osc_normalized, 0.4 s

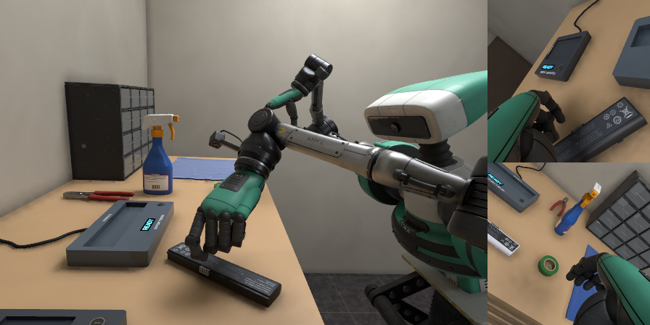R 468 -212 179, 0 0 -100, 100 0 0, 74, tips 15 2 125, 21 91 125, 4 92 125, -12 92 122, -27 94 108. L 622 217 35, 3 4 -100, -60 -80 -5, 32, tips 15 -14 109, 16 -79 109, 6 -44 74, -10 -40 66, -22 -39 60. Camera 611 629 278, -5 -97 -22, -100 5 5

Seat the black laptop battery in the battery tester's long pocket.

[0.000, 0.000, 0.000, 0.000, 0.000, 0.000, -0.55, 0.000, 0.000, 0.000, 0.000, 0.000, 0.000, 0.000, 0.000, 0.000, 0.000, 0.000, 0.000, 0.000, 0.000, 0.000, -0.017, 0.006, -0.168, 0.000, 0.000, 0.030, 0.33, 0.000, 0.000, 0.000, 0.000, 0.000, 0.000, 0.000, 0.000, 0.000, 0.000, 0.000, 0.000, 0.000, 0.000, 0.000]
